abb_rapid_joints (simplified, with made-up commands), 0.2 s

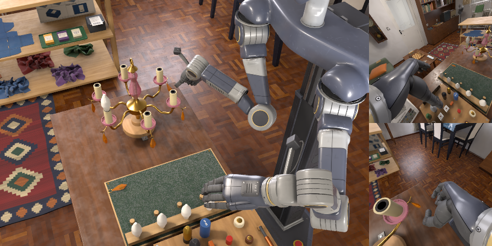R joints -71 38 117 126 -60 -75 99, 256 -425 131, 42 -35 -84, -82 -54 -19, 21, tips 17 22 107, 17 72 107, 6 44 74, -10 40 65, -21 39 59. L joints 50 71 -19 79 84 -111 -6, 486 311 432, -7 -42 -91, -85 50 -16, 96, tips 15 12 123, 21 -106 124, 4 -106 125, -13 -107 122, -28 -104 102. Torso joints 647. Base. Camera 830 738 1217, -32 -62 -72, -89 45 0
T_ROB_R: MoveAbsJ [-70.8,37.7,117.1,126.3,-60.1,-75.2,98.7], v10, fine, tool0;
T_ROB_R: g_MoveTo 20.9;
T_ROB_R: Set_thumb [16.7,21.7,106.6];
T_ROB_R: Set_index [16.8,71.7,107.4];
T_ROB_R: Set_middle [6.1,43.6,74.3];
T_ROB_R: Set_ring [-9.7,40.0,65.5];
T_ROB_R: Set_little [-21.2,39.0,59.2];
T_ROB_L: MoveAbsJ [50.2,70.6,-19.0,79.1,84.1,-111.1,-6.5], v10, fine, tool0;
T_ROB_L: g_MoveTo 96.0;
T_ROB_L: Set_thumb [15.1,12.0,123.1];
T_ROB_L: Set_index [21.1,-105.7,124.2];
T_ROB_L: Set_middle [4.0,-106.2,125.3];
T_ROB_L: Set_ring [-12.5,-106.9,121.5];
T_ROB_L: Set_little [-28.1,-104.4,102.2];
Set_torso [647.3];
Set_base [0.0,0.0,0.0];

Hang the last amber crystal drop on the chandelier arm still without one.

T_ROB_R: MoveAbsJ [-72.5,38.0,113.5,133.3,-60.7,-81.4,90.2], v200, fine, tool0;
T_ROB_R: Set_thumb [16.7,21.6,106.6];
T_ROB_R: Set_index [16.8,71.8,107.3];
T_ROB_R: Set_middle [6.1,43.6,74.1];
T_ROB_R: Set_ring [-9.7,40.0,66.0];
T_ROB_R: Set_little [-20.9,39.0,59.3];
T_ROB_L: MoveAbsJ [50.2,70.6,-19.0,79.1,84.2,-111.2,-6.6], v10, fine, tool0;
Set_base [-0.2,0.1,0.0];
